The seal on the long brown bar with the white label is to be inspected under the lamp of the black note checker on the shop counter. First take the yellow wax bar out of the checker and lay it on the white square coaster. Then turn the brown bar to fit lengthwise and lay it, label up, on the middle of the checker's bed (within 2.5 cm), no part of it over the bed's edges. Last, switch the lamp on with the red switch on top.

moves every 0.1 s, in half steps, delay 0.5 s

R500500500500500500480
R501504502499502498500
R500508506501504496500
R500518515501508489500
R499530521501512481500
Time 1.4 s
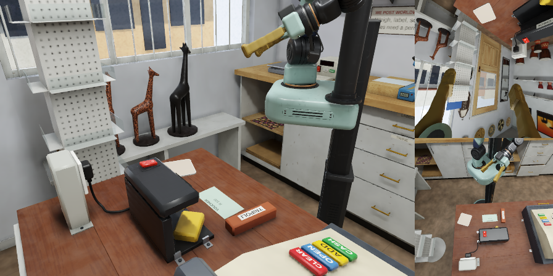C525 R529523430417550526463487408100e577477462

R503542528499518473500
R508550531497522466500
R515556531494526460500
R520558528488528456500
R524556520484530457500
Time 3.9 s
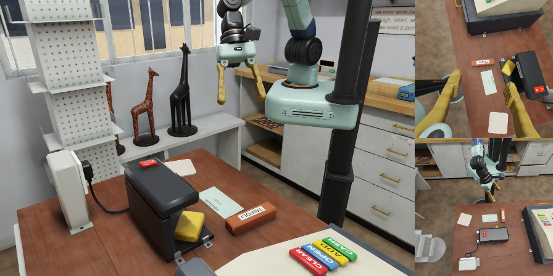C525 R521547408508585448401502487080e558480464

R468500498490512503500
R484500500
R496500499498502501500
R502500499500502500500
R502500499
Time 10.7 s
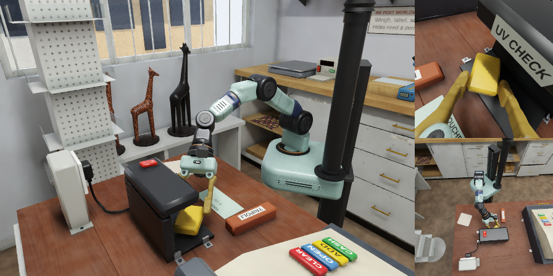C525 R492607386484567427402500521054e542550455

R476504612500518500500
R476504612500518500500
R476504612502518499500
R475506610501518498500
R476506606502518499500
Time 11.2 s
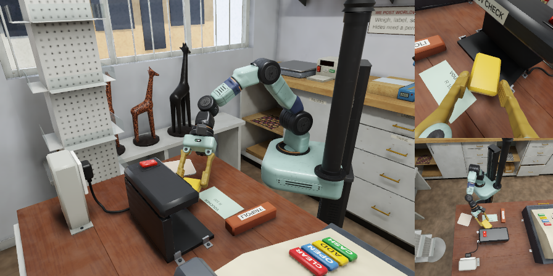C525 R489604411477567429405500530054e547542467

R480512588502514499500
R486518564502510499500
R491526537500506500500
R496530518
R499524504
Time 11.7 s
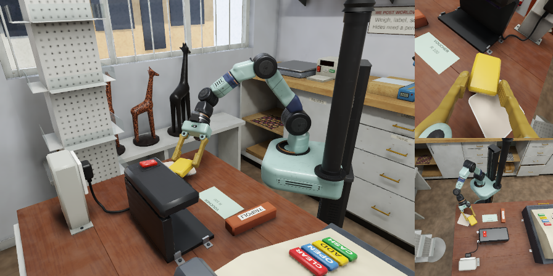C525 R483605440467566433411500545054e547541478

R500514500
R500506500
hold
R501500502
hold
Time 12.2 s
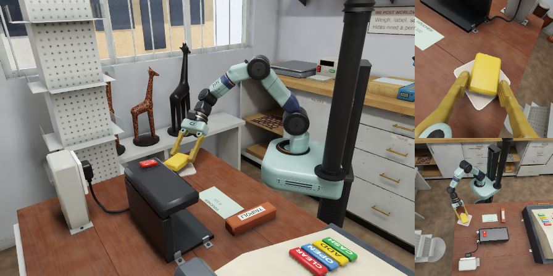C525 R480610455462567436414500552054e544543484

R500500500500502500516
hold
R500500500500500500500
hold
hold
hold
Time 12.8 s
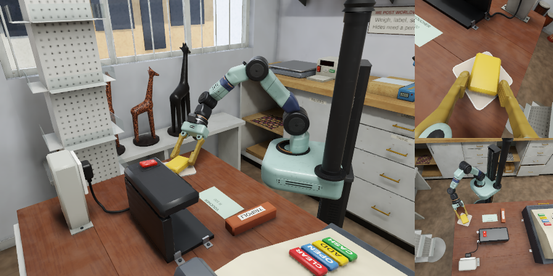C525 R480612455461567437415500552054e544544484

R502498501
R503484505
R506468507
R513452503501502498500
R524448489505504497500
R537462461509510494500
R547480434512514491500
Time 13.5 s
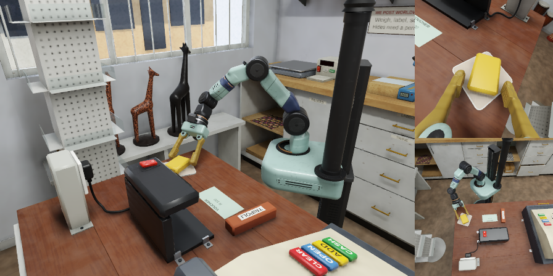C525 R480612455461567437415500552070e544544484

R552492416513514488500
R553498411515516486500
R555500413513516486500
R559498412511516489500
R562498413508516492500
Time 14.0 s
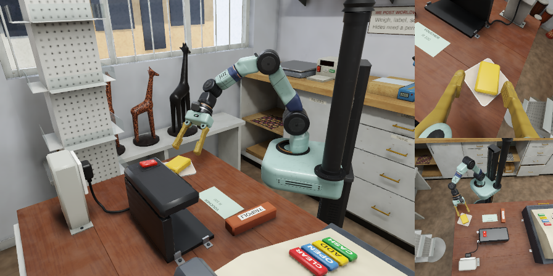C525 R485601453460570441417500556070e553537480

R564500415505516495500
R569500417503516497500
R572500419499516498500
R574500420496516501500
R577504424495516503500
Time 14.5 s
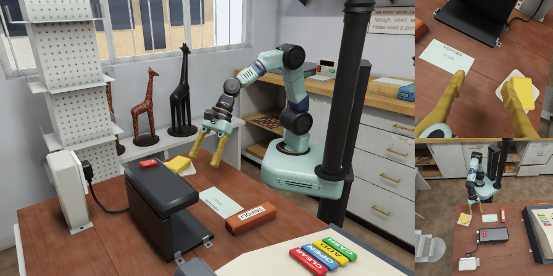C525 R499601430461581457426500568070e567533472

R576504426495516503500
R571504431495516503500
R561502442495514503500
R550502454497510503500
R533504468498506501500
